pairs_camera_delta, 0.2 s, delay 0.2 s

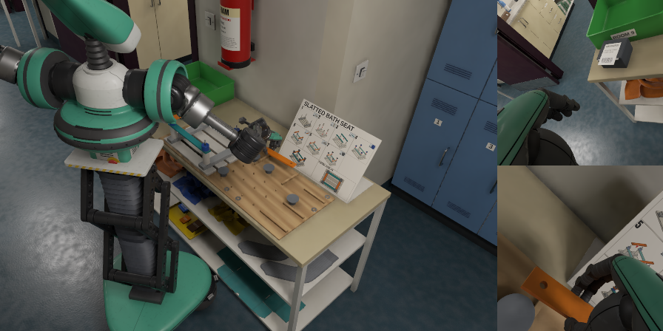R 93 -70 1842, -1 76 65, 65 -49 58, 25, tips 15 28 124, 23 68 125, 6 68 125, -10 42 57, -22 41 51. L -767 -309 1719, -1 77 64, -17 63 -76, 96, tips 15 12 123, 21 -106 124, 4 -106 125, -13 -107 122, -28 -104 102. Base. Camera 1220, 2 -76 -65

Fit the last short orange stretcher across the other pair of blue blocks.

R: position x=-51 y=-20 z=-20 rotation rx=+0.4 ry=-13.0 rz=-11.3 grip=-15 thumb thumb_x=+2 thumb_y=+17 thumb_z=-5 index index_x=-1 index_y=-9 index_z=-2 middle middle_x=+0 middle_y=-10 middle_z=-4 ring ring_x=-1 ring_y=+1 ring_z=-1 little little_x=+0 little_y=+0 little_z=+0 | L: position x=+0 y=+0 z=+0 | base forward=+0 left=+0 turn_left=+0.0
